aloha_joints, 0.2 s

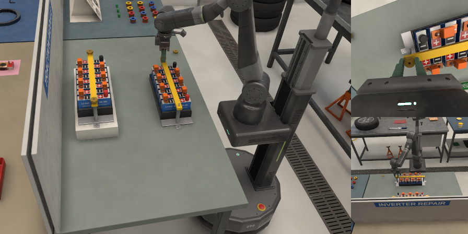R joints 29 28 85 0 67 161, 441 -282 112, 0 0 -100, 17 99 0, 29. Torso joints 407. Base. Camera 765 1121 1067, -21 -70 -68, -97 21 8
[0.500, 0.487, 1.485, 0.002, 1.171, 2.812, 0.26, 0.407, 0.000, 0.000, 0.000]

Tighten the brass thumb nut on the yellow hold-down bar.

[0.496, 0.486, 1.486, -0.007, 1.171, 2.933, 0.40, 0.407, 0.000, 0.000, 0.000]
